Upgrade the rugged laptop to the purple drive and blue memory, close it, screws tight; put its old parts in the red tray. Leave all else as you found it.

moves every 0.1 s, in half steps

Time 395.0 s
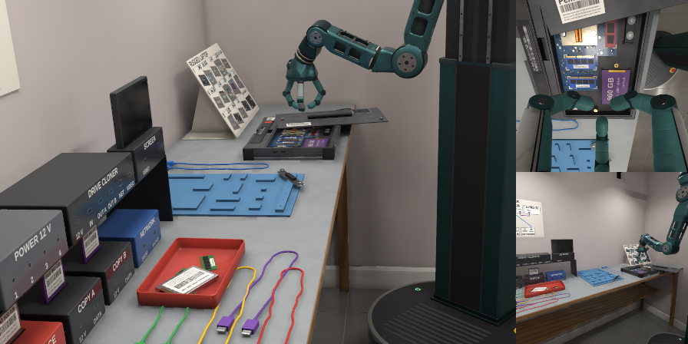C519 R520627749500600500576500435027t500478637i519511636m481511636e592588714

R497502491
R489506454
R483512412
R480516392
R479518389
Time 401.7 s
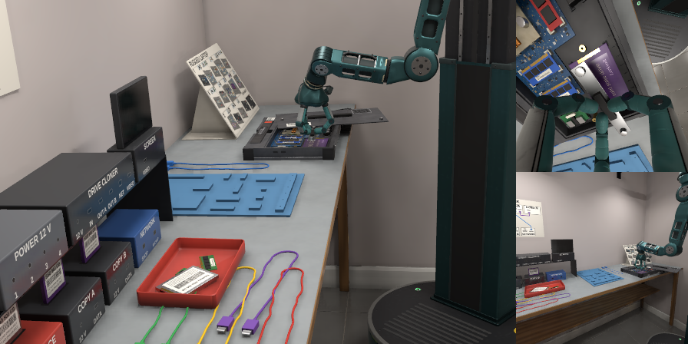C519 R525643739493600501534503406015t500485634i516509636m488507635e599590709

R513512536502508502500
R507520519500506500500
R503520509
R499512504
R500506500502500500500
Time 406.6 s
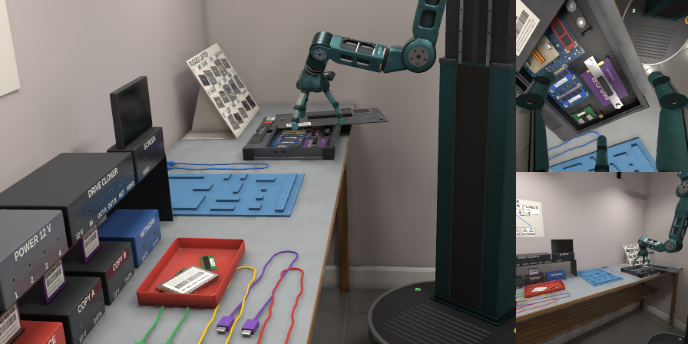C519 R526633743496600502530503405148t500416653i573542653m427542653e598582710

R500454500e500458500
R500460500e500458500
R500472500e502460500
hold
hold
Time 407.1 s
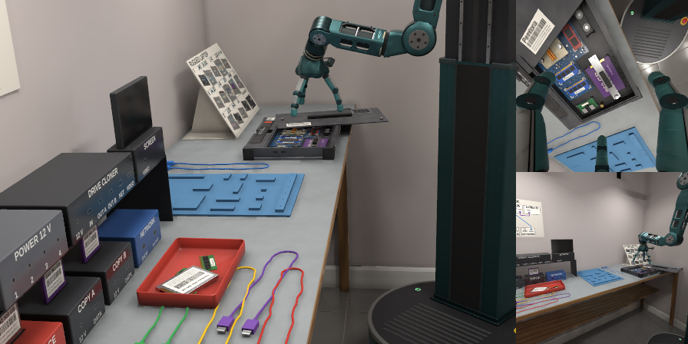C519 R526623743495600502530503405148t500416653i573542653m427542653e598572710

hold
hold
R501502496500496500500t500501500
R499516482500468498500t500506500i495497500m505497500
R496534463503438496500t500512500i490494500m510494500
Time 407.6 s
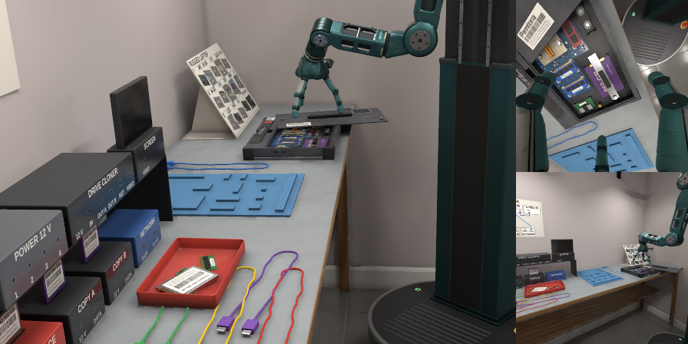C519 R526625742496600501540503408148t500417653i572541653m428541653e600573709

R495542455503424496500t500511500m510494500
R495542455501420496500t500509499i491495499m509495499
R495542455499420496500t500506499i491495499m509495499
R495540457498428498500t500505500i491495500m510494500
R498526473498456500500t500505500i490494500m511494500
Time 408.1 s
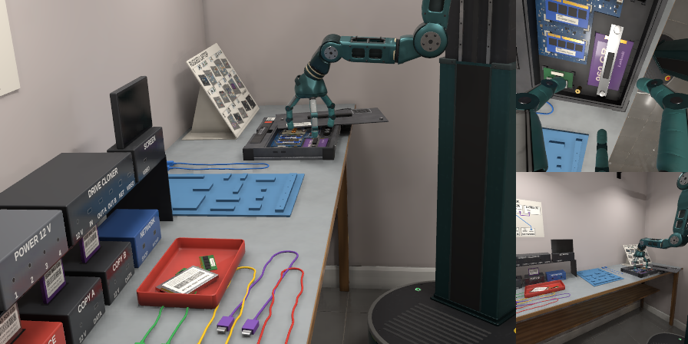C519 R525636729500600501591500458115t500432652i556532652m444532652e605574708

Rt500507500i489494500m511494500
Rt500508500i490494500m511494500
Rt500508500i490494500m511494500
Rt500508500i490494500m511494500
Rt500508500i490494500m510494500
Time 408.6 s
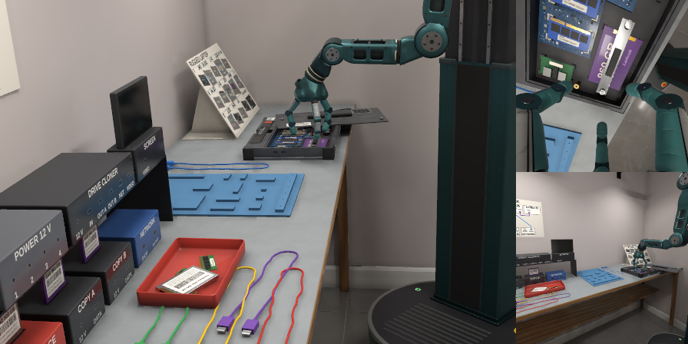C519 R525637728500600500593500463084t500443652i541524653m460523652e606574708

Rt500509500i490494500m510494500
Rt500510500i489494500m510494500
Rt500505500i495497500m504498500
Rt500505500i495497500m504498500
Rt500505500i495497500m504498500
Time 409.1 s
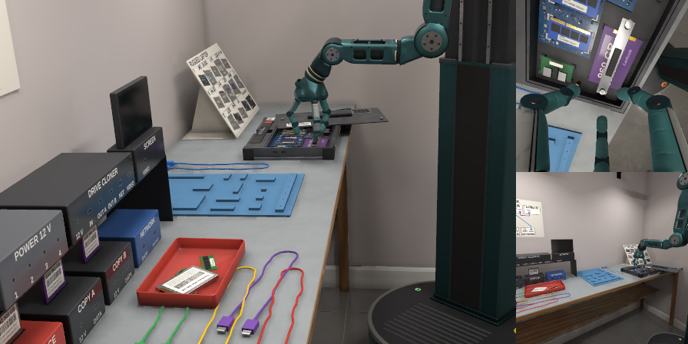C519 R525637728500600500593500463060t500454652i530517653m471517652e606574708

hold
Rt500505500i495497500m504498500
Rt500505500i495497500m504498500
Rt500505500i495497500m504498500
Rt500505500i495497500m504498500
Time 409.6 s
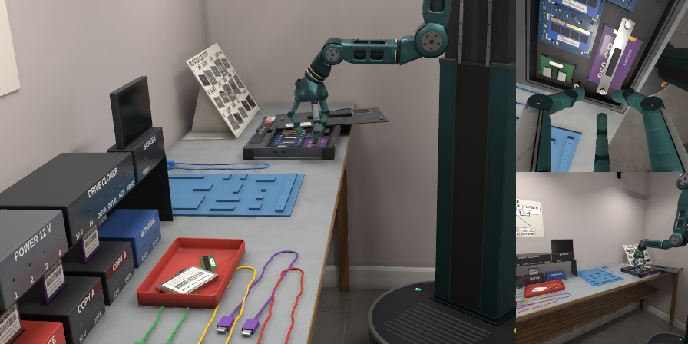C519 R525637728500600500593500463044t500462652i522513653m477514652e606574708

Rt500505500i495497500m504498500
Rt500505500i495497500m504498500
Rt500505500i495497500m504498500
Rt500505500i495497500m504498500
Rt500505500i495497500m504498500
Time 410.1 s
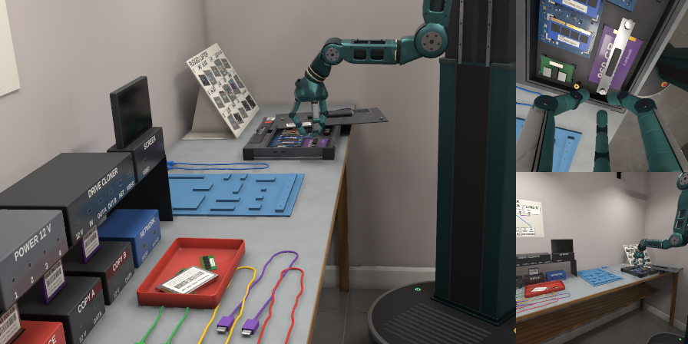C519 R525637728500600500593500463029t500470652i515509653m482510652e606574708

Rt500505500i495497500m504498500
Rt500505500i495497500m504498500
Rt500505500i495497500m504497500
Rt500505500i495497499m504497500
Rt500505500i495497499m504497500
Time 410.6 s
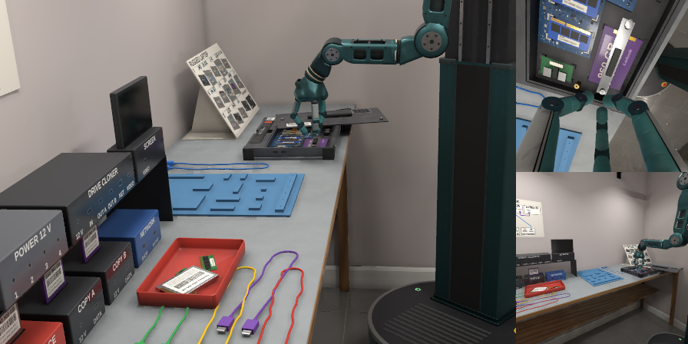C519 R525637728500600500593500463015t500477653i508505653m487507653e606574708

Rt500505500i495497500m505497500
Rt500505500i497498500m505497500
Rt500505500m505497500
Rt500505500m506497499
Rt500505500
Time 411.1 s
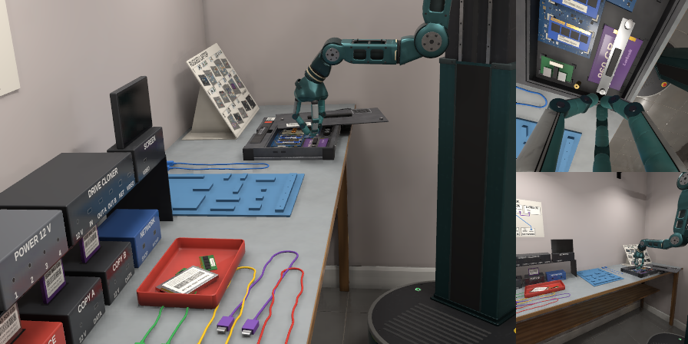C519 R525637728500600500593500463004t500485653i505503653m492505654e606574708

Rt500505500
Rt500505500
Rt500505500
Rt500506500
Rt500503498i495497497m506497497
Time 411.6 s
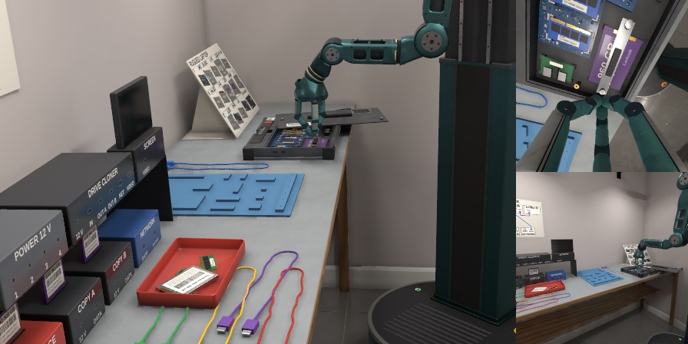C519 R525637728500600500593500463000t500491654i506504654m493504654e606574708

Rt500506496i490494494m511494494
Rt500510494i485492491m516491491
R500514500t500516491i480488485m521488485
R500530500t500517490i478487483m523487483
R500534500
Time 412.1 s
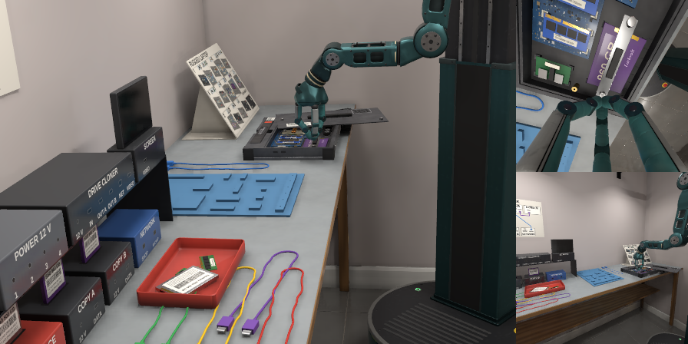C519 R525642728500600500593500463000t500493652i505503653m494503653e605574708

R500528500t500516491i478487484
R500520500
R500514500
R502510498500526500500t500515491m523487484
R502510498498558498500t500511494i483490489m517490489
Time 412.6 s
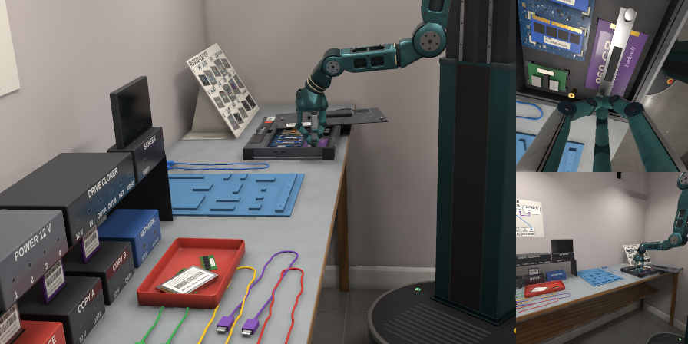C519 R525645728499600500590501456000t500493652i505503653m494503653e604573708

R502510498498578498500t500506497i488493494m512493493
R500510498500592498500i490495495m510494494
R502510498500602498500t500507497i489494494m512493493
R502510498500606500500t500508496i488493493m513492492
R500510498500608500500t500509495i487493492m514492491
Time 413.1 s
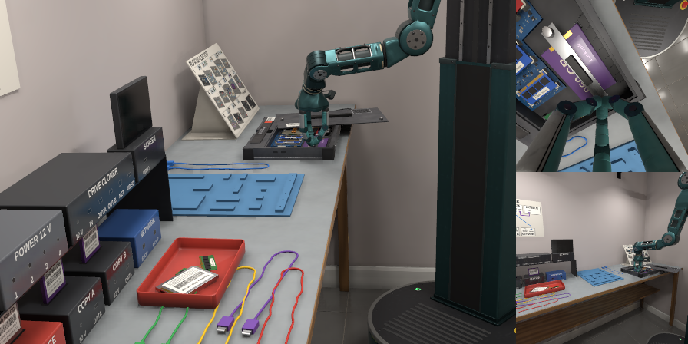C519 R525645729499600500515500401000t500492653i505503653m494504654e594572707

R501510496500608498500t500510494i486492491m515491490
R499510496498608498500t500511494i485491490m516491489
R498508498498608498500t500512494i484491490m517490489
R498508498498608498500i483490490m518489488
R498508498498608498500t500513493i482490489m519489487
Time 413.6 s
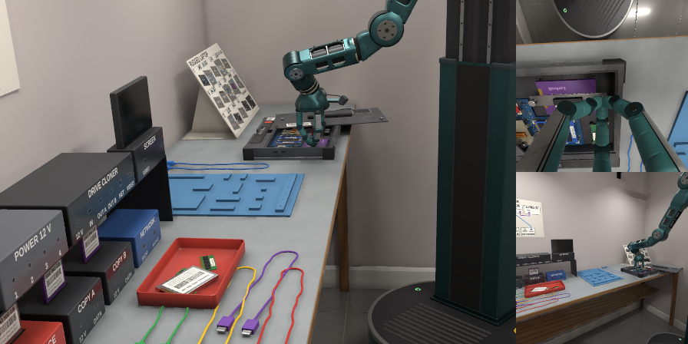C519 R525645729499600500424499435000t500492652i505503652m494504654e575565710

R498508498498606498500t500514492i481489488m520488486
R498508498498606500500t500515492i480489487m521488485
R498508498498608500500t500516491i478487485m523487484
R498508500498608500500m524486483
R498508500498608500500
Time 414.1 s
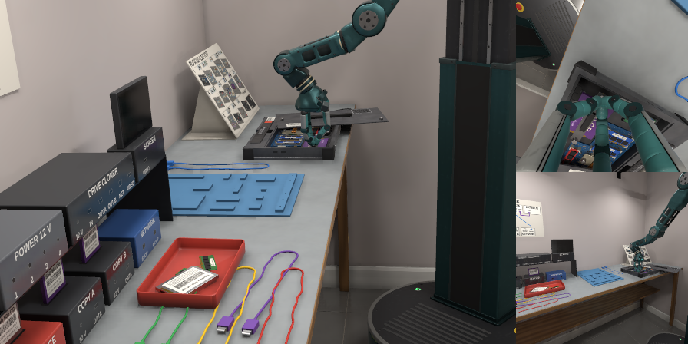C519 R525645728499600500404499529000t500493652i505503652m494504654e566559718

R498508500498608500500
R498508500498606500500
R498508500498606500500i478487484
R498508500500608500500
R498508500500608500500
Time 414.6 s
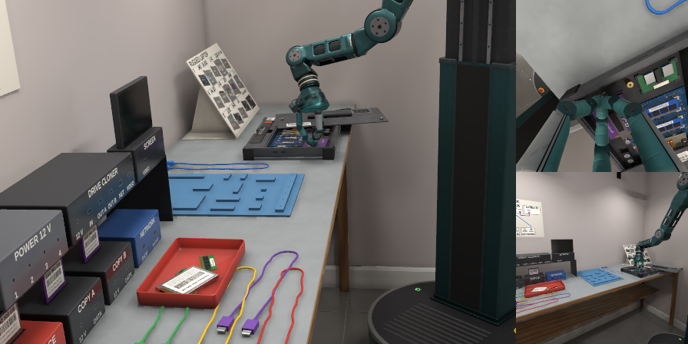C519 R525645728500600501473499596000t500493652i504503652m494504654e575564721

R498508500498608500500
R500508500498606502500
R500508500500606502500
R500508500500608500500
R500510500500608500500
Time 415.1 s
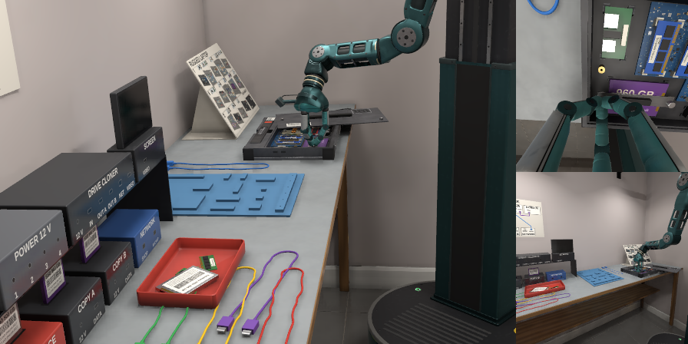C519 R525645728501600500567500574000t500493652i505503652m494504654e593571716

R500510500500606500500
R500510500500604500500
R502510500500594500500
R502510498502584500500
R500508498502566500500
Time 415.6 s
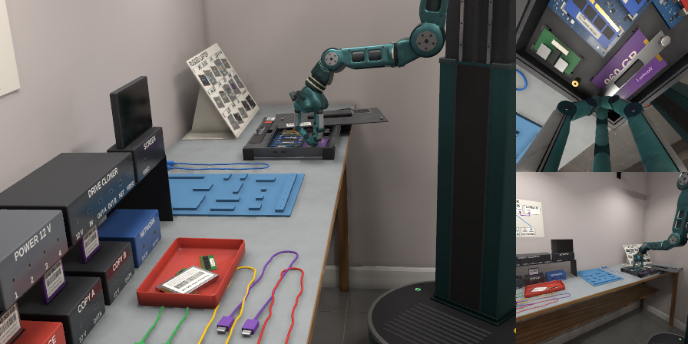C519 R525645728500600500600500496000t500493652i505503653m494504654e603573709

R500508498500534502500
hold
hold
R500502500
R500496500500494498500
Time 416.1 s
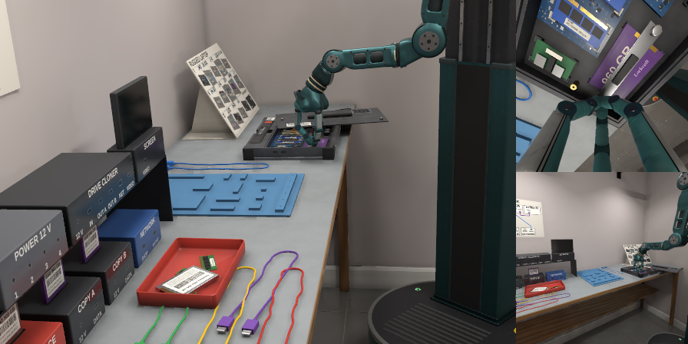C519 R525645728500600500599500488000t500493652i505503653m494503654e605574708

R502496500500464498500
R502496500500434500500i478487484m523487483
R502498500500416500500
R498498502500404502500
R498500502500398502500
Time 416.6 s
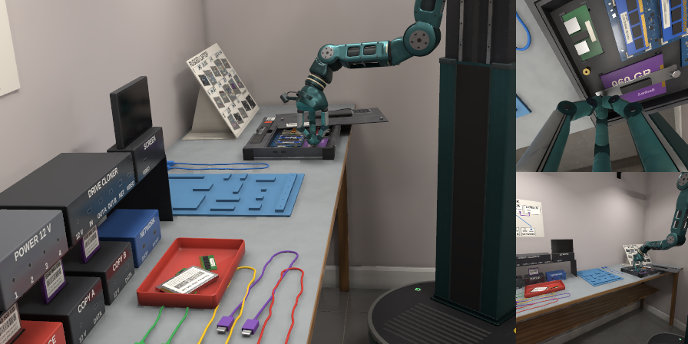C519 R525644728500600500583500555000t500493652i505503653m494503654e600573711

R498500502500394500500
R498500502500394500500
R498500502500394500500
R500500500500394498500
R500498500500394498500
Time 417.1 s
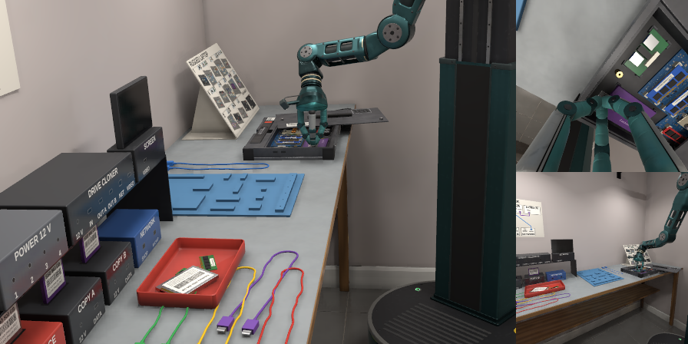C519 R525644728499600500498500600000t500493652i505503653m494503654e584568719

R500500500500394498500
R500500500500394498500
R500500500500394498500
R500498500502394498500
R500498500502394500500
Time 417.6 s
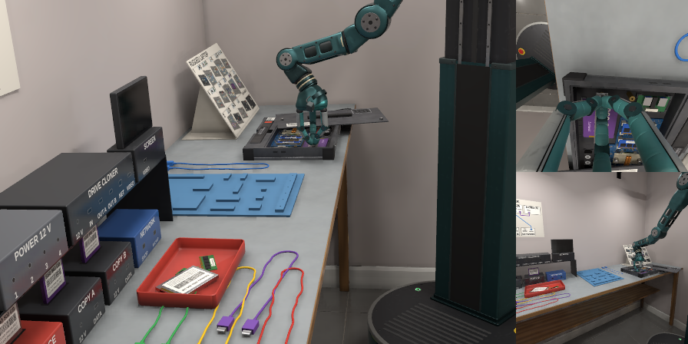C519 R525644728499600500414499551000t500493652i505503653m494503654e569560720

R500500500500394500500
R500500498500394498500
R498500498502394500500
R500500498502396500500
R500500498502396500500
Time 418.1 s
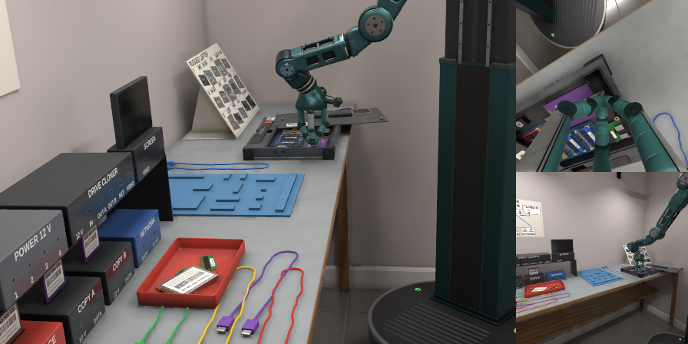C519 R525644728500600500411500455000t500493652i505503653m494503654e569561713

R500500500500394500500
R500500500500394500500
R500500500502396502500
R502502498502394502500
R502502498500394500500
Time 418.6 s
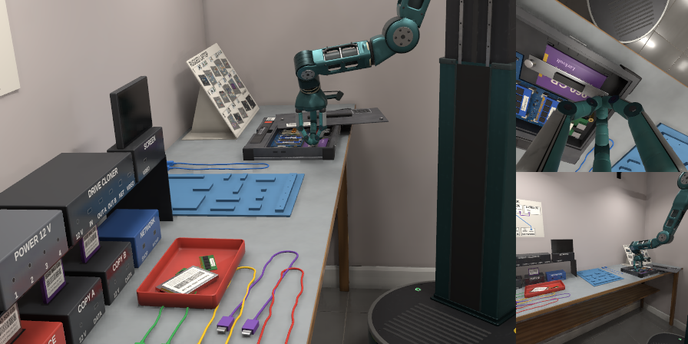C519 R525644728500600500490500400000t500493652i505503653m494503654e585569708

R502500498500394500500
R502500500500394502500
R500502500500396502500
R500500500500400502500
R500500500498408502500
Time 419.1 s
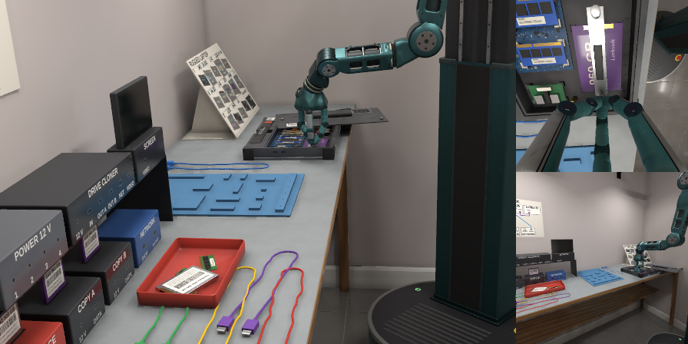C519 R525644728501600500577499437000t500493652i505503653m494503654e601573708

R500500500498418502500
R500500500500448502500
R500500500500480502500
hold
hold
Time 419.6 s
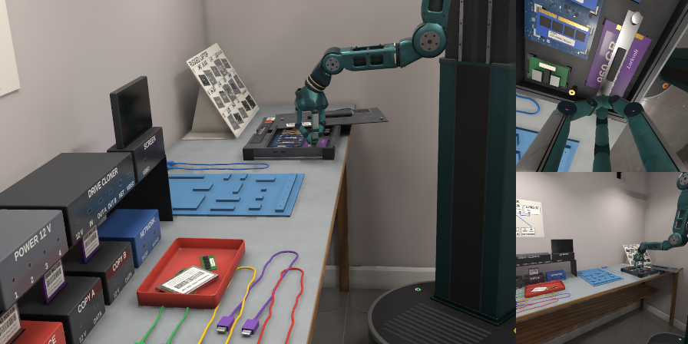C519 R525644728500600500593500464000t500493652i505503653m494503654e605574708

R500508500
R500514500500506500500
R502510500500534500500
R502510498500562500500
R500510498500580498500
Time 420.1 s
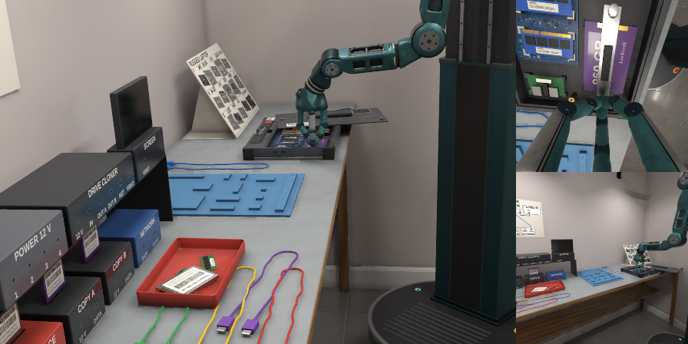C519 R525645728499600500582500443000t500493652i505503653m494503654e603573708

R500510498498594498500
R500510498500604500500
R500510498500608498500
R500510498500608498500
R500510498500608498500
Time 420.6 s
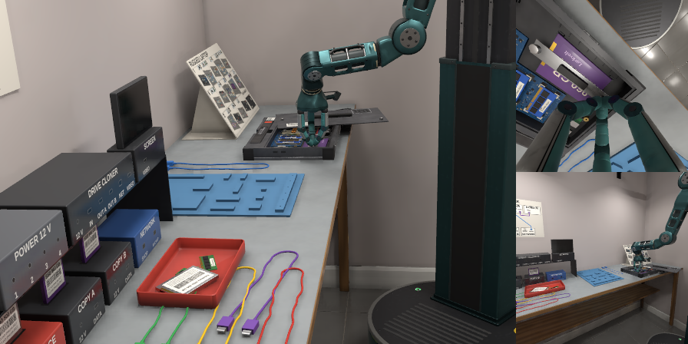C519 R525645729499600500491500400000t500493652i505503653m494503654e589570707

R498510498498608498500
R498510498498608498500
R498510498500608498500
R498508498500608498500
R498508498498608498500
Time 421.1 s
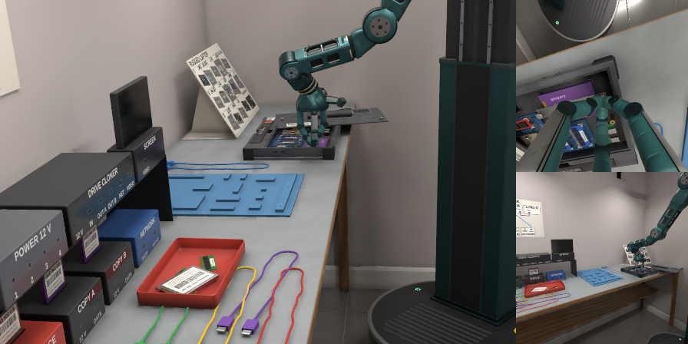C519 R525645729499600500411500454000t500493652i504503652m494503654e571563711

R498508498498608500500
R498508498498606500500i478487485m524486483
R498508500498606500500
R498508500498608500500i478487484
R498508500500608500500i479488485m523487483
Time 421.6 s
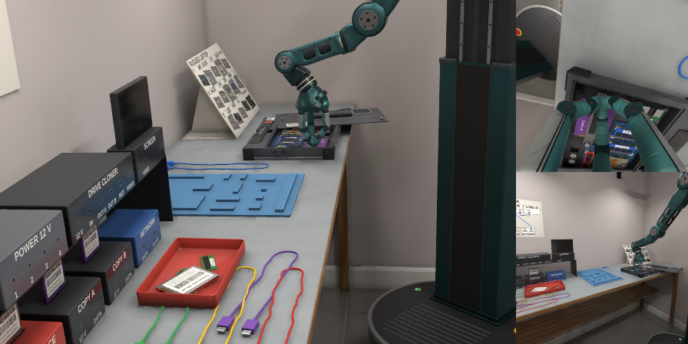C519 R525645728499600500414499551000t500493652i504503652m494504654e566559719

R498510500500606500500
R498510500498608500500
R498508500498608500500i478487484m524486482
R498508500498608500500
R498510500500608500500
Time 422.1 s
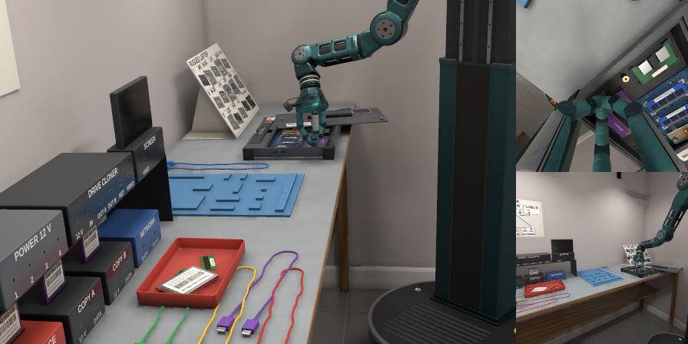C519 R525645728500600500497500600000t500493652i504503652m494504654e579566721

R498510500500608500500
R500510500500606502500
R500510500500606500500
R500510500500608500500
R500510500500608500500
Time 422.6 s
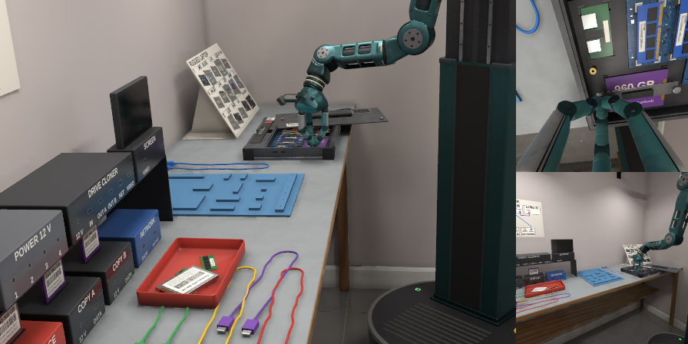C519 R525645728500600500583500556000t500493652i504503652m494504654e597572713

R500510500500602500500
R502510500500592500500
R502510498500584500500
R500508498500558500500
R500508498500526500500
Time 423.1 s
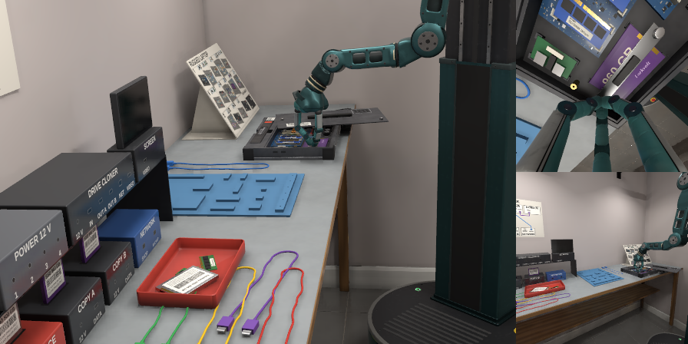C519 R525645728500600499600500491000t500493652i505503653m494504654e604573709

hold
hold
hold
R500502500
R502496500500494500500
R502496500500466500500
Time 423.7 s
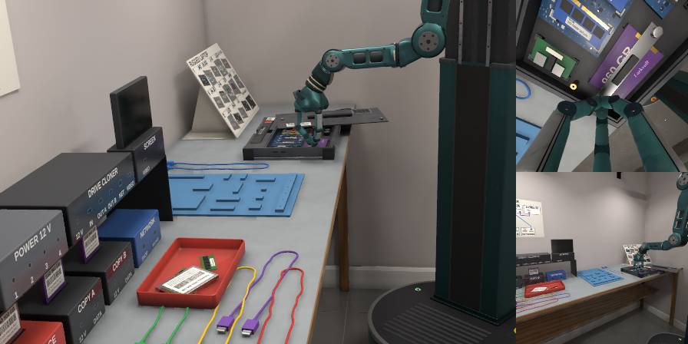C519 R525645728500600500600500493000t500493652i505503653m494503654e605574709

R502496500500436500500i478487484m523487483
R500498500500416500500
R498498500500404500500
R498500502500396500500
R498500502500394502500
